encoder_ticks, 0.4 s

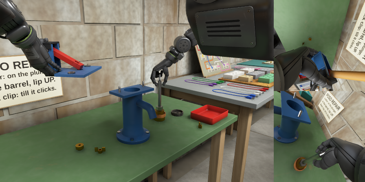R joints 90 43 -121 95 80 -24 10, 545 -142 183, -1 -1 -100, 67 74 -2, 21, tips 13 22 104, 20 56 106, 5 56 105, -8 33 53, -18 33 49. L joints 99 88 -111 109 117 -36 144, 517 334 347, 75 -66 -7, 11 1 99, 81, tips 13 10 103, 19 -95 102, 4 -94 105, -9 -96 100, -24 -82 89. Torso joints 805. Base. Camera -193 462 414, 81 -52 -27, -55 -84 -2
3077,2540,673,3129,2959,1780,2165,21,13,22,104,20,56,106,5,56,105,-8,33,53,-18,33,49,3175,3053,784,3291,3383,1637,3686,81,13,10,103,19,-95,102,4,-94,105,-9,-96,100,-24,-82,89,805,0,0,2048

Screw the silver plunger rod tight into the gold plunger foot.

2926,2485,918,2879,3443,1433,1204,21,12,22,104,21,57,106,5,56,105,-8,33,54,-18,33,50,3176,3055,787,3289,3402,1629,3681,77,16,-33,103,16,-48,106,4,-62,105,-10,-74,105,-24,-82,89,805,0,0,2048
